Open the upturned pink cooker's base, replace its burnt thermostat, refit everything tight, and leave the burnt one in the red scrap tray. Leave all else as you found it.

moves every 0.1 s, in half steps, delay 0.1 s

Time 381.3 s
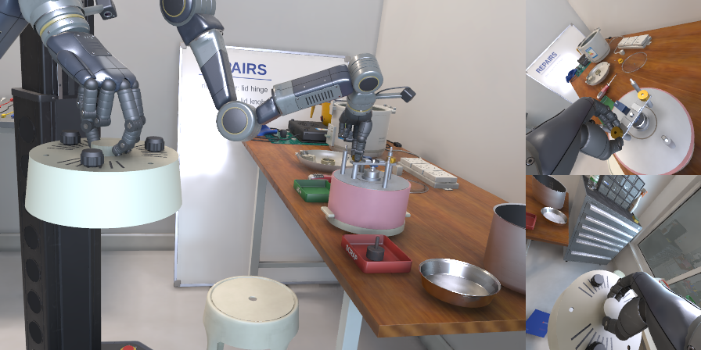C517 R453546406500600500589500454032t514523624i524569625m506571625r490543556l478542551e378553419 L566576548500600500484500401018t515470624i524437625m507436626r490460566l479461560e491558529

Lt501489496i499504498m499505497r500500497l500500497
Lt501487496i499505498m499507497l501500497
L498498502500504500500t501490497i499504499m500506498r500500497
L498498502500524500500t500493499i500502500m500505499r500500497l501499497
L498498500500546500500t500493498
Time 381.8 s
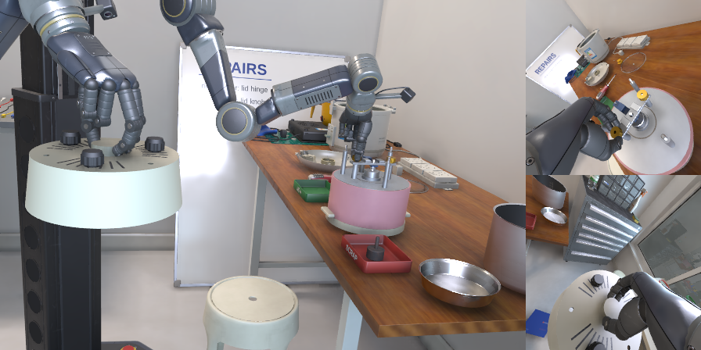C517 R453546406500600500589500454032t514523624i524569625m506571625r490543556l478542551e378553419 L566576547500600500480500402015t515468624i523438625m506437625r490460562l479461557e491558529

L496498501500568500500i500503499r500500497l500500498
L496500503500584500500r500500497l500500498
L498500502498590500500
L498500502498592500500t499491498m500505498r500499498l500499498
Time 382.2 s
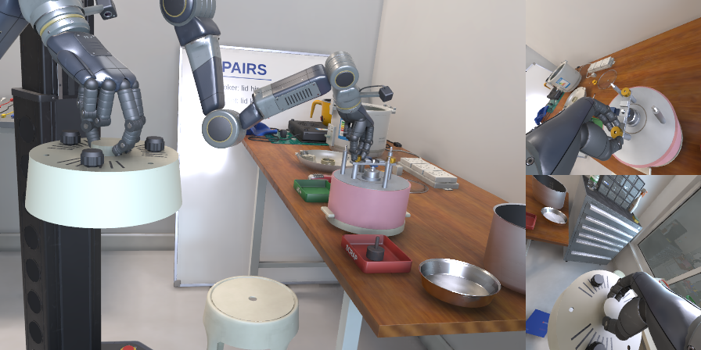C517 R453546406500600500589500455032t514523624i524569625m506571625r490543556l478542551e379553419 L566576547500600500439500421015t516468624i524438625m506438625r490460559l479461554e482564535

L498498502500592498500t499490497i499504499
L498498502500592498500t499488497i499505499m500506498r499499499l500499499
L498500502500592500500m500506497r499499499l500499499
L499500504500592500500t499487496m500507497
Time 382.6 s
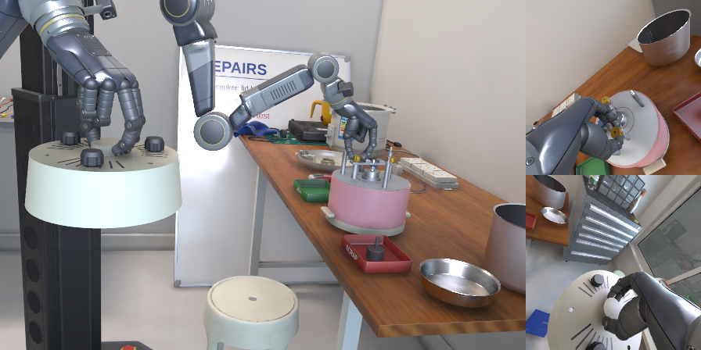C517 R453546406500600500589500454032t514523624i524569625m506571625r490543556l478542551e379553419 L566576548500600500401500486015t516468624i523439625m506438625r490459557l479459552e476567542

L499500504498592500500i499505498r500499499l500499499
L498500502498590500500
L500500502500576500500
L500500502500558500500
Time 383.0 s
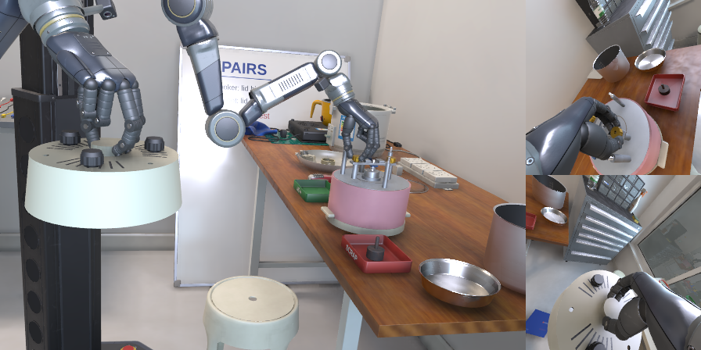C517 R453546406500600500589500454032t514523624i524569625m506571625r490543556l478542551e379553419 L566576548500600500414500550014t517468624i523439625m506438625r490458556l478458551e482566546

L498498502498532500500
Lt497487496m500506498r500499499
hold
hold
